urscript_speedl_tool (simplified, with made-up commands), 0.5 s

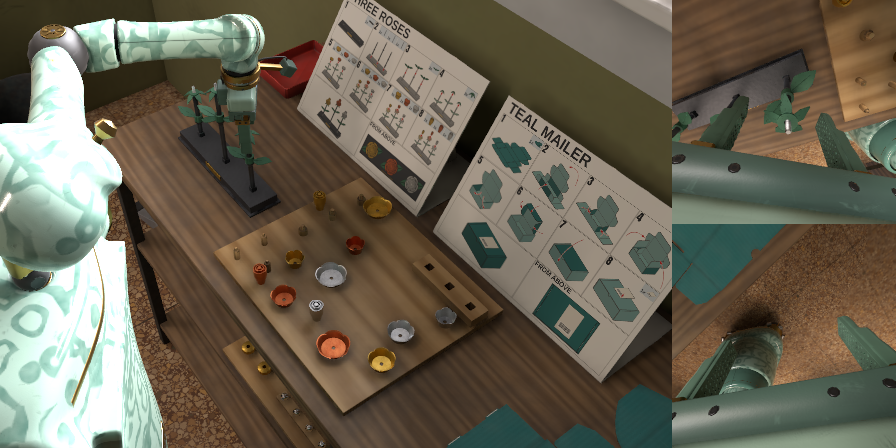R 171 902 243, 0 100 0, 17 0 -99, 110. L -172 958 1135, -1 100 1, 3 1 -100, 73. Base. Camera 1127, 0 73 68, 100 1 0

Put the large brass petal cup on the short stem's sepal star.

right: speedl(in_tool([0.000, 0.000, 0.000, 0.00, 0.00, 0.00]), a=5)
right: rq_move(0)
left: speedl(in_tool([0.005, 0.001, -0.061, 0.00, 0.00, 0.02]), a=5)
left: rq_move(85)
set_base([0.000, 0.000, 0.000])
